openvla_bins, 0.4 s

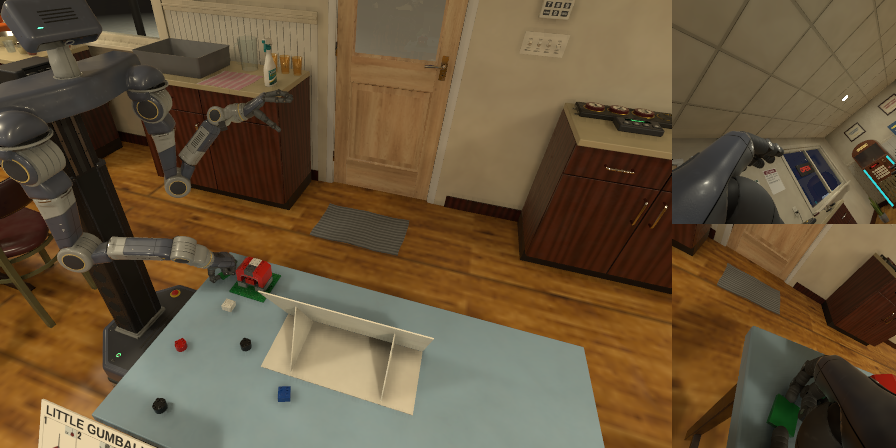R -388 184 1312, -2 79 61, 67 -44 60, 15, tips 17 26 106, 17 69 107, 7 44 66, -10 40 59, -21 40 53. L -184 -380 1307, 91 36 19, -40 70 59, 96, tips 15 12 123, 21 -106 124, 4 -106 125, -13 -107 122, -28 -104 102. Base. Camera 955, 3 -79 -61

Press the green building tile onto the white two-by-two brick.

132 103 108 129 154 148 1 128 128 128 128 128 128 128 128 126 128 129 127 128 129 127 128 128 128 128 128 128 255 128 128 128 128 128 128 128 128 128 128 128 128 128 128 128 128 128 128
